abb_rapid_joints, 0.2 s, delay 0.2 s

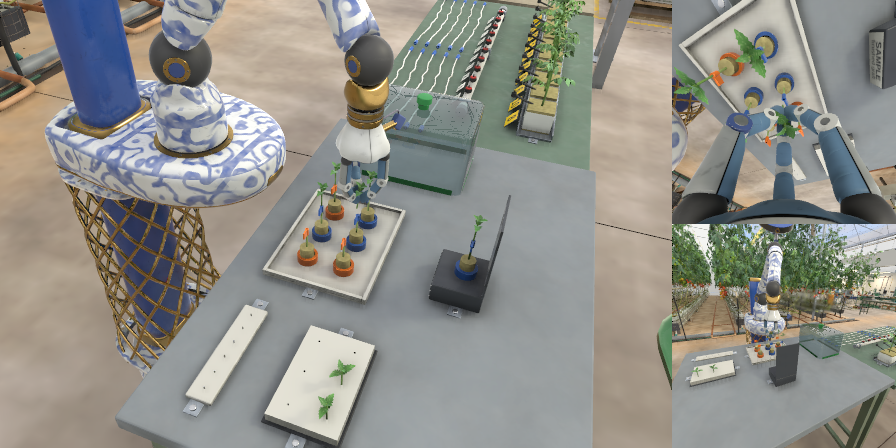R joints -30 23 -38 121 20 43 29, 440 -20 131, 0 -1 -100, 65 -76 1, 0, tips 0 -7 146, 6 4 147, -7 4 147. Torso joints 590. Base. Camera 726 -745 719, -32 69 -65, 90 43 3
MoveAbsJ [-29.9,23.2,-38.0,120.7,20.1,42.5,28.7], vmax, fine, tool0;
g_MoveTo 0.0;
Set_thumb [0.0,-7.0,146.5];
Set_index [6.1,3.5,146.5];
Set_middle [-7.2,4.1,146.5];
Set_torso [589.6];
Set_base [0.0,0.0,0.0];

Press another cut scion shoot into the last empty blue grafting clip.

MoveAbsJ [-29.6,22.5,-37.3,122.8,21.4,38.9,27.6], vmax, fine, tool0;
Set_thumb [0.0,-3.3,144.6];
Set_index [0.8,0.9,143.7];
Set_middle [-1.9,0.6,143.6];
Set_base [0.1,0.1,0.0];
